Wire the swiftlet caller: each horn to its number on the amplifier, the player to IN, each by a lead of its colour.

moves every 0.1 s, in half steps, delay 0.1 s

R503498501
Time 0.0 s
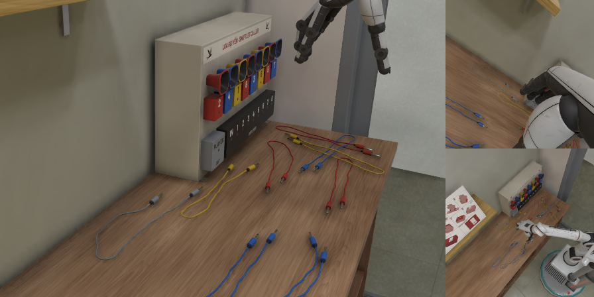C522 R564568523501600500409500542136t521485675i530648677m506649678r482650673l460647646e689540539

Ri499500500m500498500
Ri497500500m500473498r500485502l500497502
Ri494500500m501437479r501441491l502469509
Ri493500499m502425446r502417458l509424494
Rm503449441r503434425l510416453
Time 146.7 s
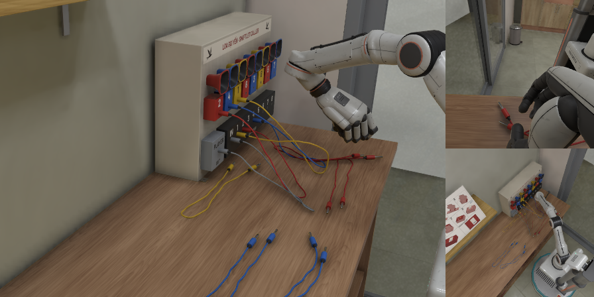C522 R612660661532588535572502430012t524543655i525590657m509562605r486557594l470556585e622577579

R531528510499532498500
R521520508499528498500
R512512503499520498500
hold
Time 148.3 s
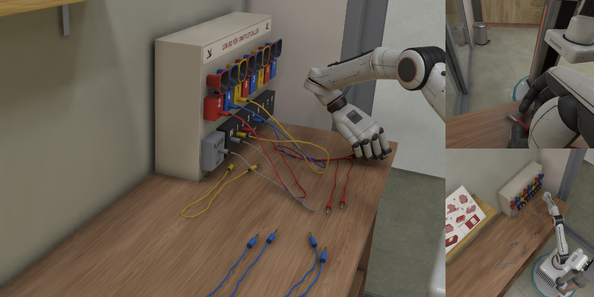C522 R628676662540588524552500414012t524543655i525590657m509562605r486557594l470556585e626586588

R479506492
R484500494
hold
hold
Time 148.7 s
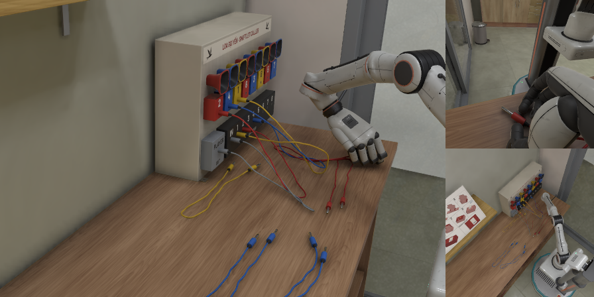C522 R624678662540588524551500414011t524543655i525590657m509562605r486557594l470556585e625587588

hold
R499498498500502500500t500505500i500495500
R499496498
Ri501495500
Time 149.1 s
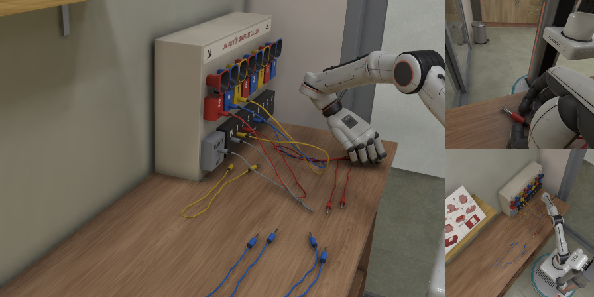C522 R624677662540588524551500414007t525546655i525587657m509562605r486557594l470556585e624588588

Rt500503500i501495500
Ri501495500
Rt500503500i500495500
Rt500499499i500499499
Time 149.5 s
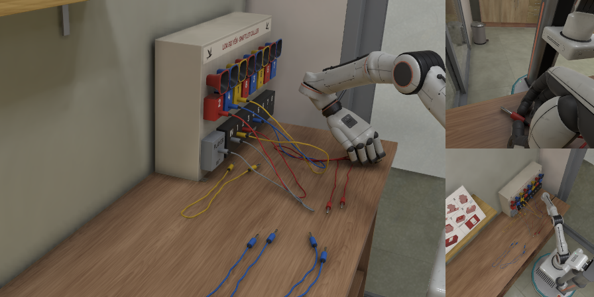C522 R624677662540588524551500414001t525549655i526582657m509562605r486557594l470556585e624587588

Rt500502498i500497498m500500498r500500498l500500499
Rt501505497i501495496m500499495r500500496l500500496
Rt501506497i501494497r500500496l501500496
Rm500500495r500500496l501501496
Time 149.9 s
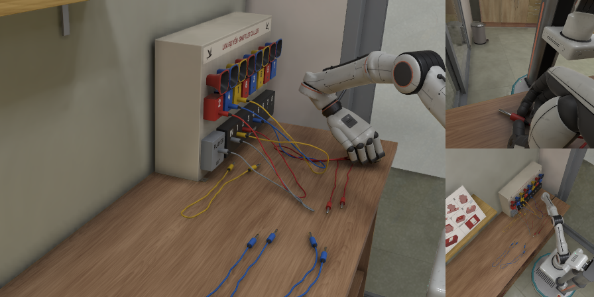C522 R624677662540588524551500414000t525551653i526579655m509561602r486557591l470556582e624587588

Rt501506498i501495498m500500495r500500496l501501496
Rt500504499i500497499m500500496r500500496
Rt500502500i500498500m500500496r500501496l500501497
R501496497m500500496r500501496l500501497
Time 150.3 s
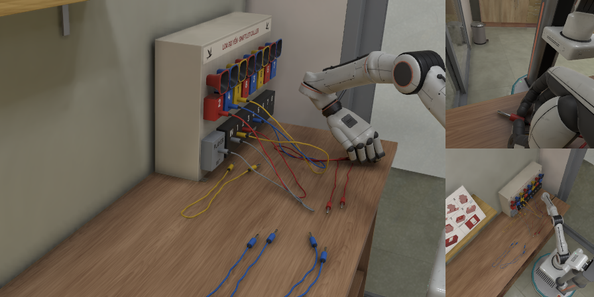C522 R624677662540588524551500414000t525551654i526579656m509561596r486557586l470557577e624587588

R499486498500492500500t500503499i500497499m500501496r500501496l500501497
R497474499500482500500t500505499i501496499m500501497l500501497
R492464502500474500500t500505498i501495498m500501497r499502498
R486462507500468500500t501506498m500502498r499502498l500501499
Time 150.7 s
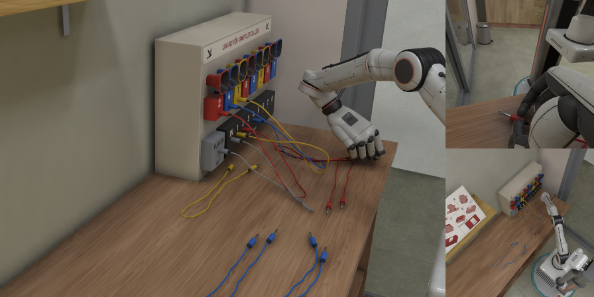C522 R623674662538588527558500419000t524551654i526579657m509563591r486558582l469559573e624582584

R481464511502464499500t501507497i501493496
R477468513502464499500r500502498
R475474517500464500500t501509496i501491495
R471478518500464500500i502491495
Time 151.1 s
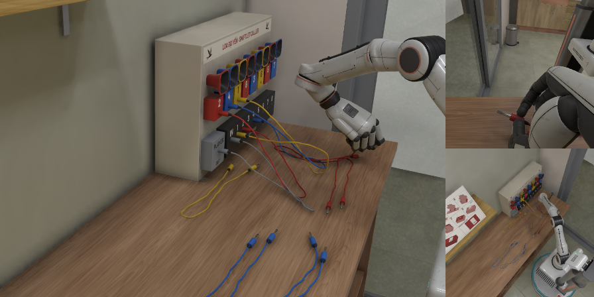C522 R618667666529588536578500438000t524551654i526579657m509564589r486560580l469559573e623575578

R471480518500464500500m500500499
R471482518500464500500
R470482521501464502500t502510495i502490495
R468484522501464502500
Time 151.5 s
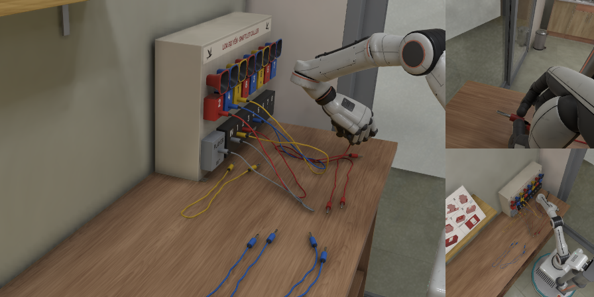C522 R611663671518589542592500462000t524552654i526579657m509564589r486561579l469559573e623571573

R466486521502464499500
R466488521502464499500
R466488521501464502500
R466488523501464502500
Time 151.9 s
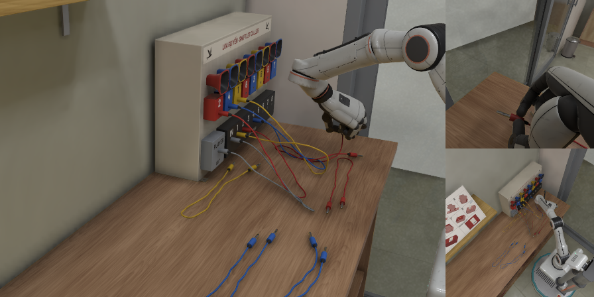C522 R602661676506589545599499489000t525551654i527579657m509564589r486561579l469559573e624567570

R465488524500464500500
R465490524500462500500
R465490524501462502500
R464490522501464502500
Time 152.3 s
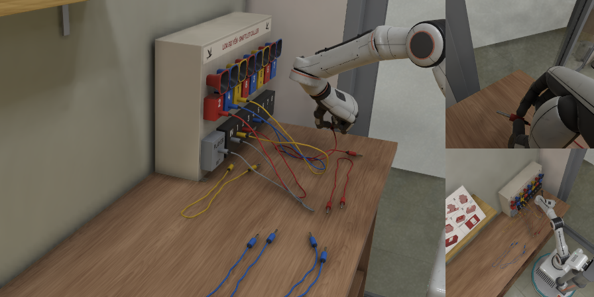C522 R594659682493589544599499517000t525551654i527579657m509564589r486561579l469559573e625564567

R464492522503464501500
R463494524503464501500
R464492526501464502500
R464490526501462502500
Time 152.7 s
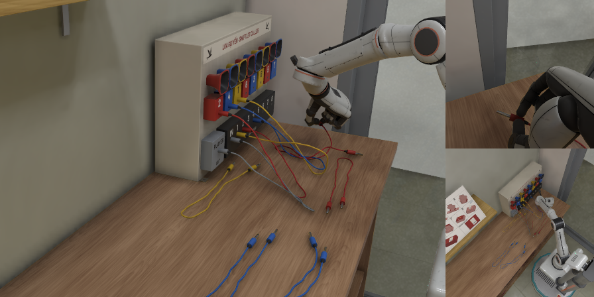C522 R584658687481589541590499543000t525551654i527579657m509564589r486561579l469559573e626563567

R465492524501462502500
R463494524501464502500
R461494525501464502500
R461494525500464500500
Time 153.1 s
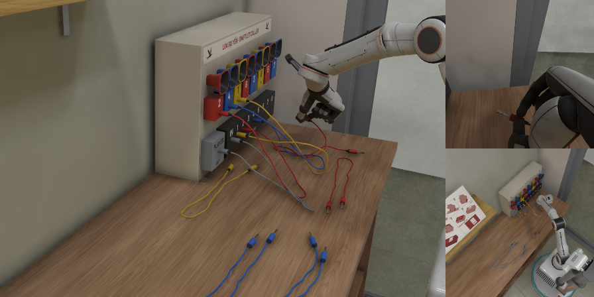C522 R575658692470590533575500567000t525551654i527579657m509564589r486561579l469559573e628563568

R463494524503464501500
R461496525501464502500
R459498526501464502500
R461500525501466502500
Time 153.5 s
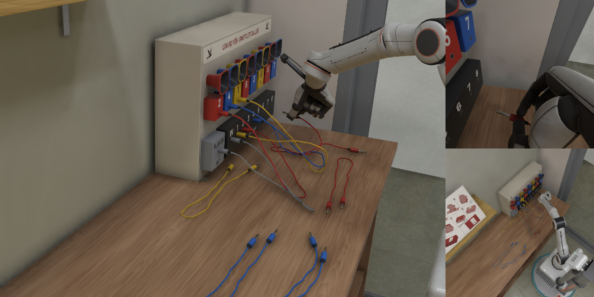C522 R565657697463590523553500585000t525551654i527579657m509564589r486561579l469559573e628566571

R467500520501472502500
R476500516501480502500
R488498508503490501500
hold
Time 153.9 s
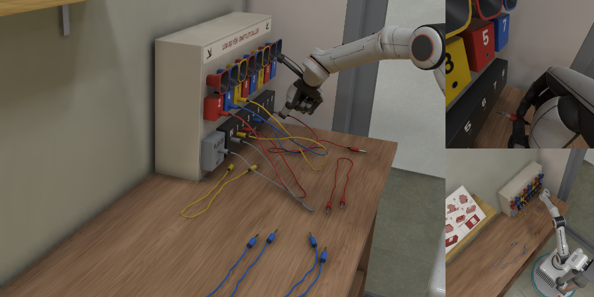C522 R558658701459590516536500593000t525551654i527579657m509564589r486561579l469559573e628569575

Rt502508496i501492496l500500499
Rt501505498i500495498
R502498499501500502500t501504498i500496498
hold
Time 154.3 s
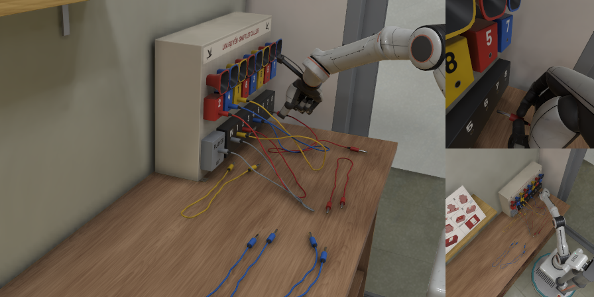C522 R558658701459590517536499593000t525551655i526579657m509564589r486561579l468559572e628569575

hold
hold
R493498503498496496500
R483498506494494492500
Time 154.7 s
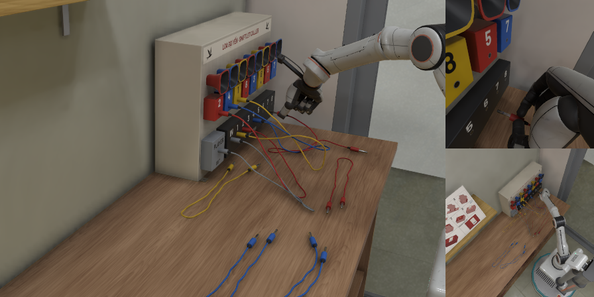C522 R558658701459590516536499593000t525551654i526579657m509564589r486561579l468559572e628570575

R479500508495494494500
R478500506498496496500
R482498504
R484496503
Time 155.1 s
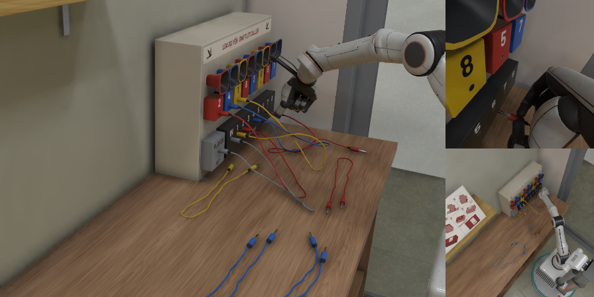C522 R553659703462592512532501595000t525551654i526579657m509564589r486561579l468559572e625575578

R492496502
hold
hold
hold
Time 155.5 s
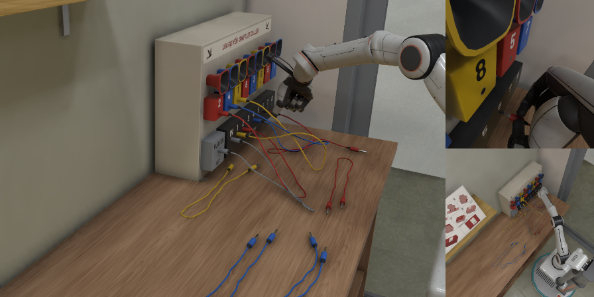C522 R551659704462592512532501595000t525551654i526579657m509564589r486561579l468559572e624576579

hold
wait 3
R499496498t500507497i501493496m500499501r500500501l501500501
R496496500502498504500t501510496i502491495
R491496500503498507500t501511495m500500501
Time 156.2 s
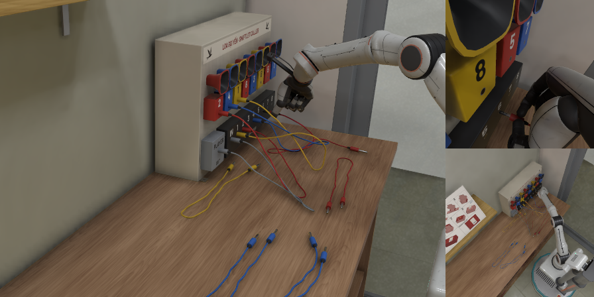C522 R551658704462592512532500595000t525551655i526579657m509564589r486561580l469559572e624576579

R493498499504500509500i502489494
R491496500503500507500t501511495m500501500r499501499
R489496501503500505500t502514494i503487493
R489496501502500504500t502516492i503485491
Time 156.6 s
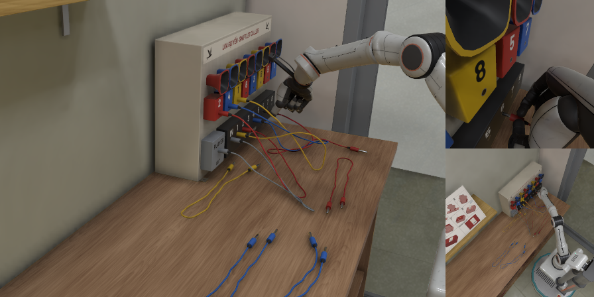C522 R549658705457589514531500595000t525552655i526579657m509564589r486561580l469559573e624575579

R488498499t503518491i504482490
R488496499t503520489i504480488
R487496500t504522488i505478487
R484496499t504523487i505477485
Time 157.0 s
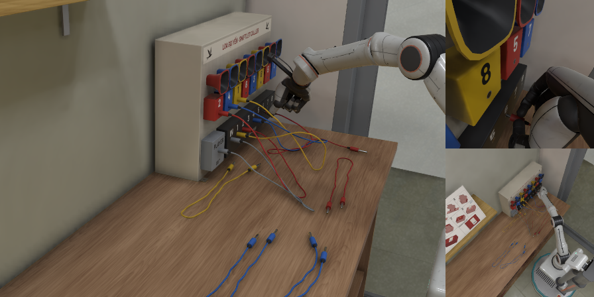C522 R548659706456589515532500595000t524552655i526579657m509564589r485561580l469559573e624576579

R484496499
R485496501
R485496501
R483496501
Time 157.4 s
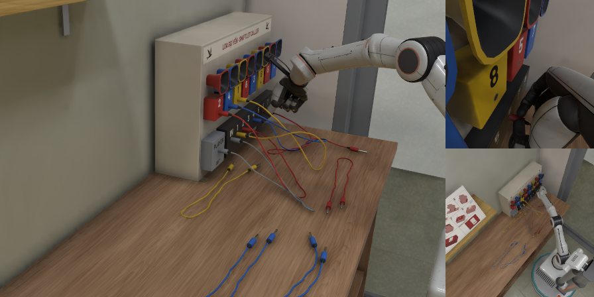C522 R546659706456589515532500595000t524552655i526579657m509564589r485561580l469559573e622578580

R483496501
R480496501
hold
hold
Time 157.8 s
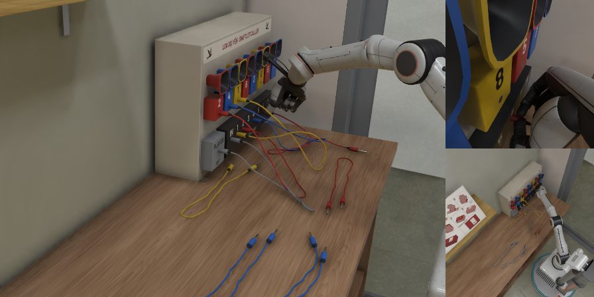C522 R545659707456589515532500595000t522552654i526579657m509564589r485561580l469559573e622579580

hold
R495496498t503512494i503488493
R503496496500500500500t501500500i500499500
R505492496499500498500t500499500i500501500
R506486493499500498500t499498500i499502500
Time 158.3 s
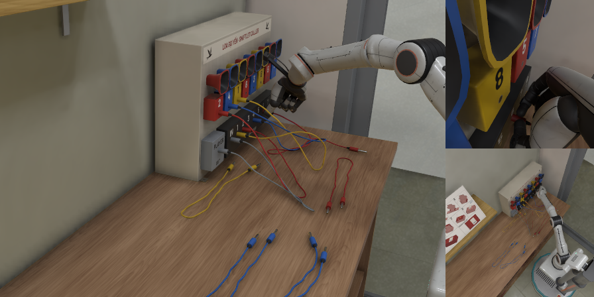C522 R545658706456589515532500595000t522552654i526580658m509564589r485561580l469559573e622578580

R514474482500506500500t499497500
R522462467500516500500t500497500i500502499
R528452442500522500500t501492500i499509499m500498506r500497504l501498503
R529452422499526498500t502494500i499508499m500499508r500498504l500498504
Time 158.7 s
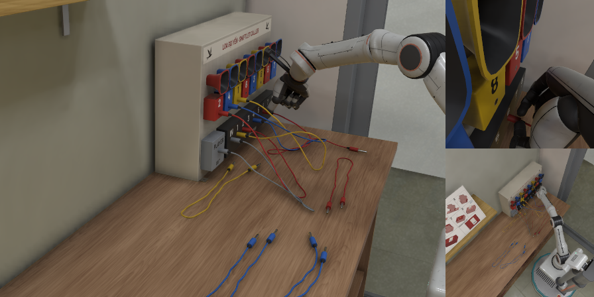C522 R548652702457589518540500592004t522549654i526583657m509564590r485561580l469559573e624570573

R529452407499526498500m500500508r500497509l501497508
R526460401499526498500m500500508
R524468398499524498500t501500500m500499507r500500505l501500504
R518474398496524497500r500500503l501500502
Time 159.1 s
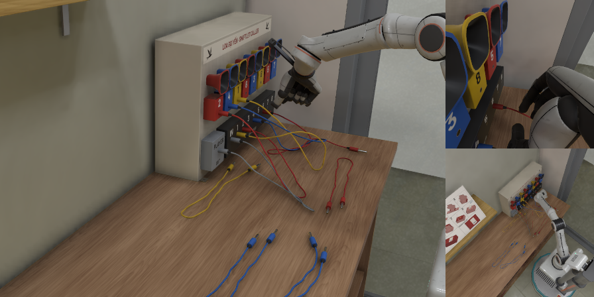C522 R554643682461588527557500582012t523543654i525590657m509563601r486557589l469556581e629557558

R516478395496524497500i500499500m499500502r500500503l501500503
R513480392497522499500m499500502r500500503
R510484391497522499500r500499502
R506488393496522497500m500500501
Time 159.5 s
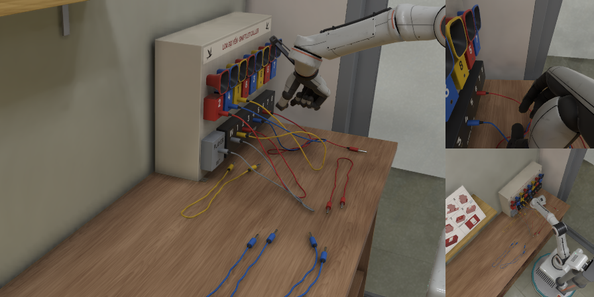C522 R558638660466588534570500571011t524544654i525590657m509562605r486558593l470556584e632549545

R504494392496522497500
R501496391497522499500
R499500392497522499500
R497502391497522499500
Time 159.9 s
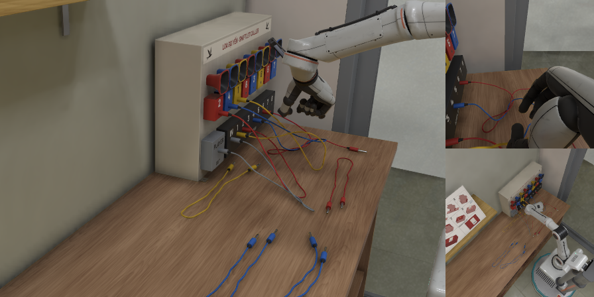C522 R559636637472588539581500558011t524544654i525590657m509562605r486557594l470556584e634547536

R493506393497522499500
R491508393496522497500
R489510394495522498500
R487514393496522500500
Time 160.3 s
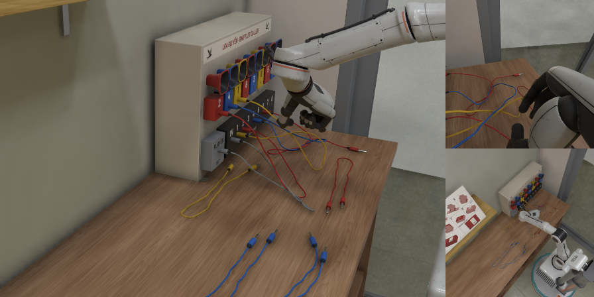C522 R558637614480588543590499544011t524544654i525590657m509562605r486557594l470556584e632546531

R484518392497522499500
R480518394497522499500
R478520398497520499500
R478524398497520499500
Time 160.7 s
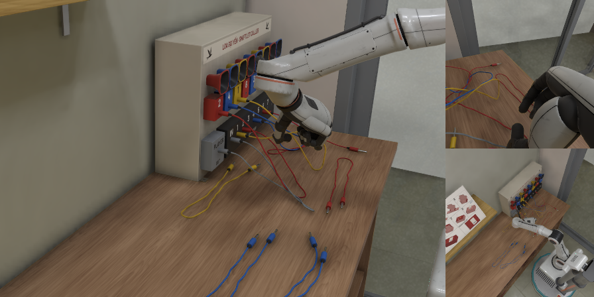C522 R554641591487588546596499528011t524544654i525590657m509562605r486557594l470556584e624549527

R477526400498522501500
R475526401498522501500
R472530400496520500500
R469532402496520500500
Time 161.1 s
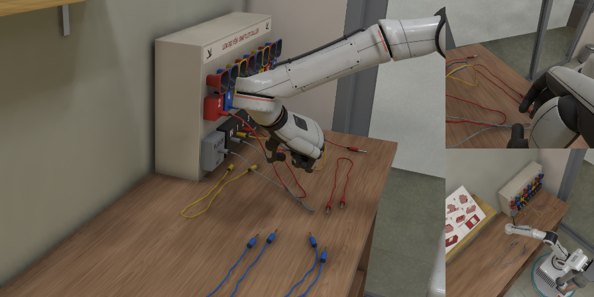C522 R549646569494588547599499513011t524544654i525590657m509562605r486557594l470556584e614554522

R469534406498520501500
R466536405498522501500
R463538409498520501500
R461540410496520502500
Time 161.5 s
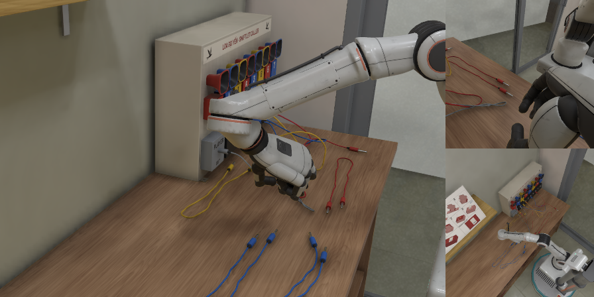C522 R542654549502588548600499497011t524544654i525590657m509562605r486557594l470556584e601564517

R463542413496520502500
R464542420498522501500
R470536437498518501500
R477526456496514502500
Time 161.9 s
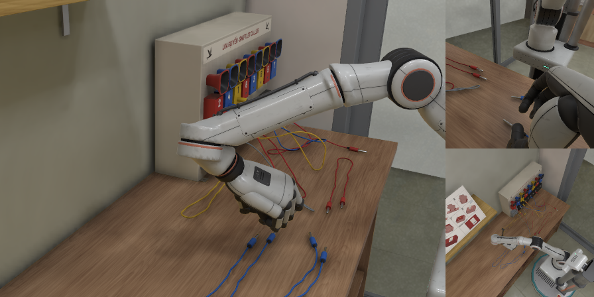C522 R534663530510588547598499480011t524544654i525590657m509562605r486557594l470556584e590577512

R489512477496508502500
hold
R501500502499500503500
hold
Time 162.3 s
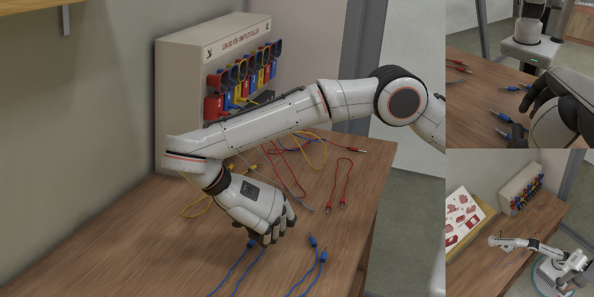C522 R532665526512588546597499475011t524544654i525590657m509562605r486557594l470556584e588580511

hold
hold
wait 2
R504498503
hold
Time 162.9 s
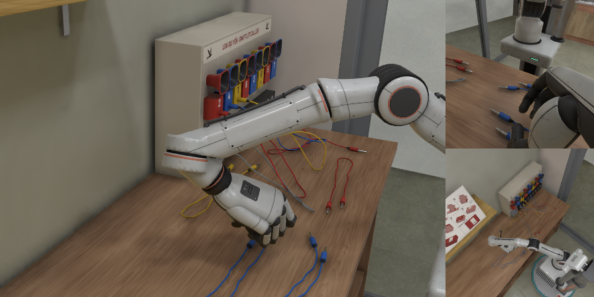C522 R531666526512588546597500475011t524544654i525590657m509562605r486557594l470556584e588580511

hold
hold
R513512514500504500500
R522524527500508500500
R527534534498508501500
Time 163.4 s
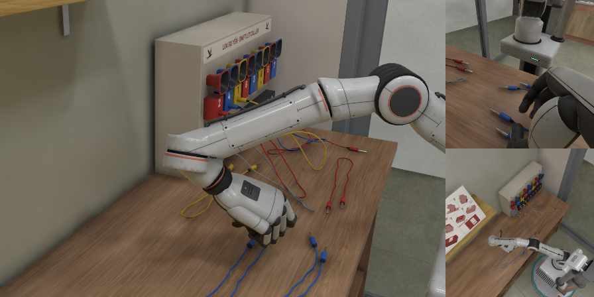C522 R533668528513588546596499473011t524544654i525590657m509562605r486557594l470556584e589579513

R525538528498506501500
R518540518500504500500
R508534507500502500500
R504518503
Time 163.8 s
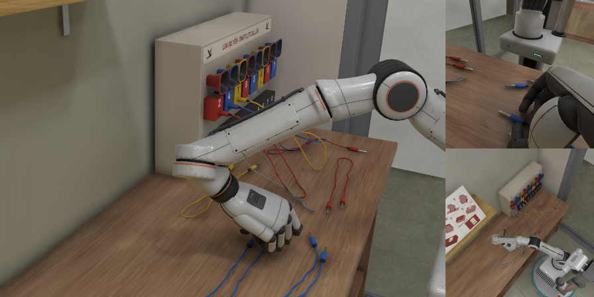C522 R537676533515588545595499469011t525544654i525590657m509562605r486557594l470556584e588580515

R504506503498500501500
Rt497497502
R503504501t497497503
Rt497496503
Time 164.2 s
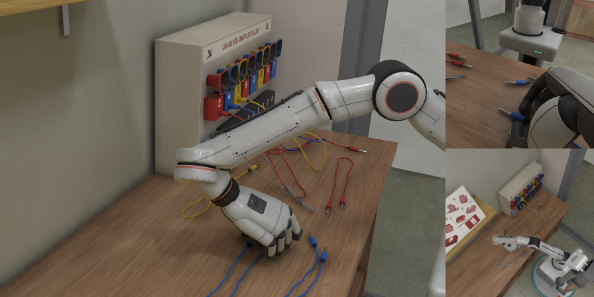C522 R537677533514588545595501469009t526546653i525590657m509562605r486557594l470556584e589579516

Rt496496503
Rt497500502i500497500
Rt498503501i501495500
R503502501t498503501i501494500
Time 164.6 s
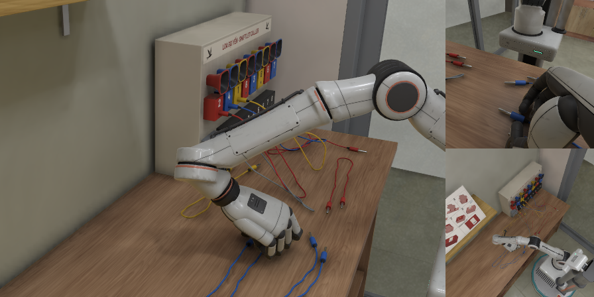C522 R537677533514588545595501469007t526547654i525589657m509562605r486557594l470556584e589579516

Rt498502501i501494500
Rt498501501i500494500
Rt498502501i500494500
Rt498502501i501494500
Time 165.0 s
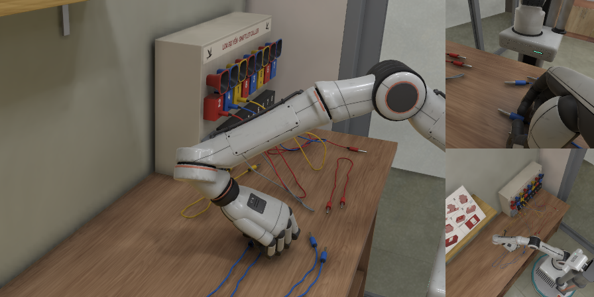C522 R537677533514588544595501469000t527551654i526581657m509562605r486557594l470556584e589579516

Rt498498500i500498499
Rt498501499i500497497m500500499r500501499l500500499
Rt499504497i501495496m500499495r500500496l500500496
Rt499506497i501494496r500500496l501501496
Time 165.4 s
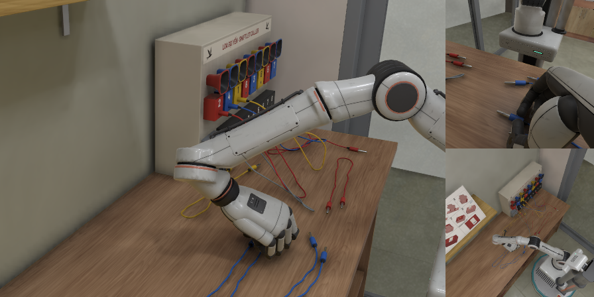C522 R537677533514588544595501469000t526551654i526579656m509562604r486557593l470556584e589579516

Rt499506498i501494497m500500495r500500496l501501496
Ri501493498m500500495r500500496l501501497
R504498503t499508497i501492497r500501496l501501497
R502480508499494498500t500509496i502491495m500500496r500501496l500501497
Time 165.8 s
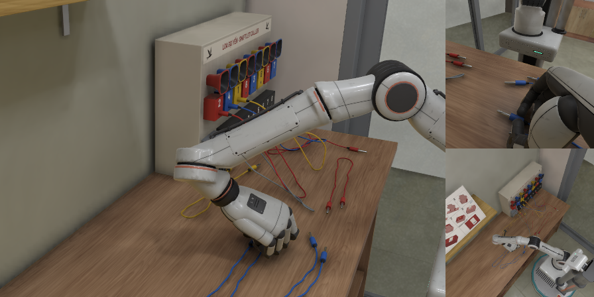C522 R537677533514588544595500469000t526551654i526579657m509561597r486557587l470557578e589579516

R500456513500488500500t500510495i502491495m500500496r500501496l500501497
R497424517500484500500t501509496i502492496m500500496r500501496l500501497
R496404520500478500500t501508496i501493496m500501496r500501496l500501497
R496396520501476502500t501509496i501492496r500501497
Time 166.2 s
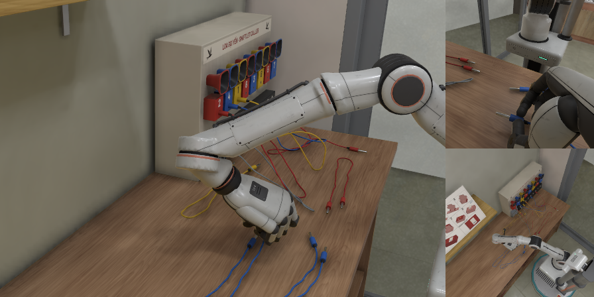C522 R536665536509589545598500479000t525551654i527578657m509561592r486558582l469559574e594572515

R498394519501474502500t501510495i501491495m500502498r499502498
R501392520502472499500l500500499
R502394519502472499500r499502499
R503394521503470501500m500501499
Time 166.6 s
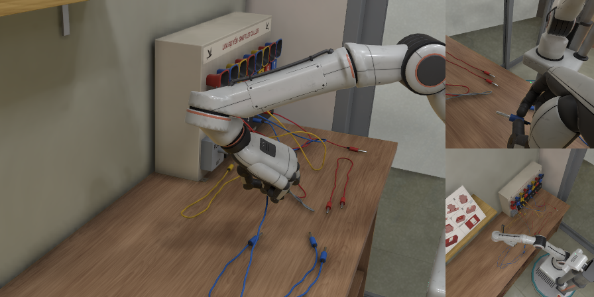C522 R534642540499589545600501500000t525551654i526578657m509563589r486560580l469559572e604562515

R505394524503468501500
R508396527503466501500
R510402531505466502500
R514410533512468503500
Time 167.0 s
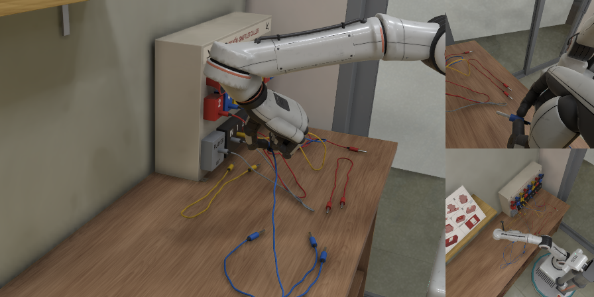C522 R534620546486589543597503525000t525551654i526578657m509564589r485561579l468559572e617553515

R515422537516470506500
R518432542517468507500
R521436552515466508500
R526446563511468510500
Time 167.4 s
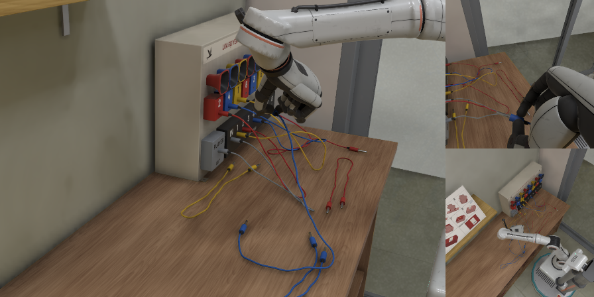C522 R536603554471584546587504549000t525551654i526578657m509564589r485561579l468559572e633545516

R530456577509468509500
R532468591505466506500t502511495i502492496
R534482599504466503500
R534498603500470500500
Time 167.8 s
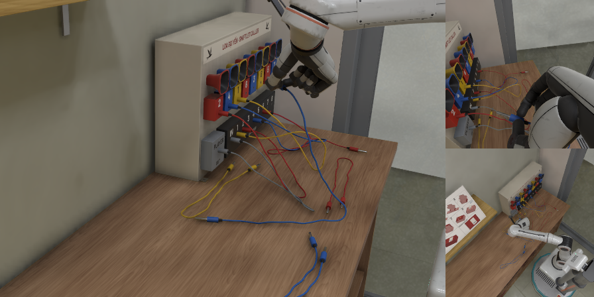C522 R541595572455580540571505570000t525551654i526578657m509564589r485561579l468559572e655541519

R533510606497476499500
R530520605496480497500
R529526603497480495500
R526534601497482493500
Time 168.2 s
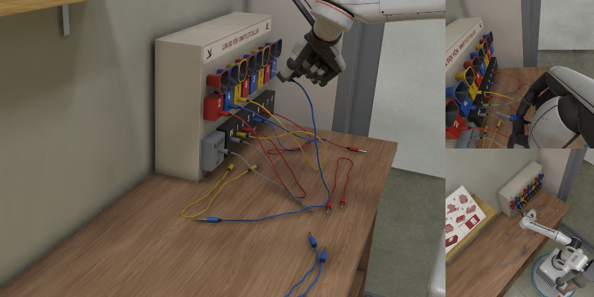C522 R547599594450582528557506582000t526551654i527579657m509564589r485561579l468559572e663540518

R525538599497486493500
R523544600496488491500
R521546599495490489500
R517550596497490488500
